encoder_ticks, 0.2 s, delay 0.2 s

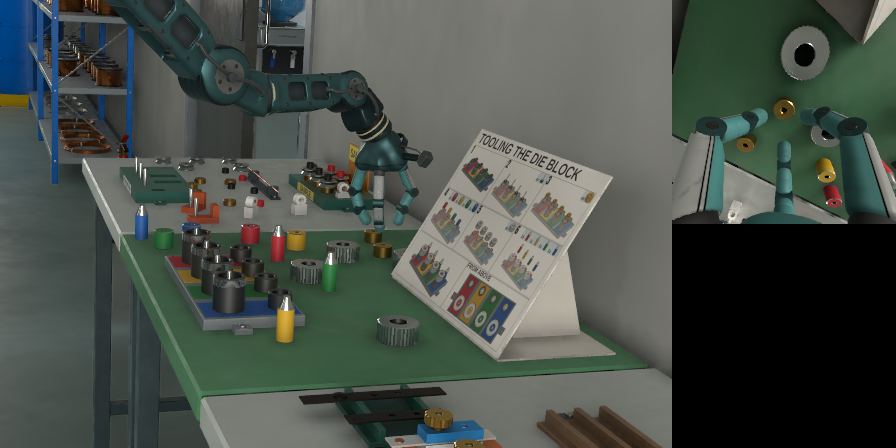R joints -21 40 50 -15 -48 -158, 643 185 867, 7 1 -100, -99 -7 -7, 45, tips 0 -31 152, 26 15 153, -27 16 152. Torso joints 729. Base. Camera -43 -1561 1296, 32 92 -23, 95 -31 6
1814,2506,2617,1875,1497,252,45,0,-31,152,26,15,153,-27,16,152,729,0,0,2048

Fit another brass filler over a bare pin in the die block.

1816,2520,2550,1863,1550,269,46,0,-31,152,27,16,153,-27,15,152,729,0,0,2048
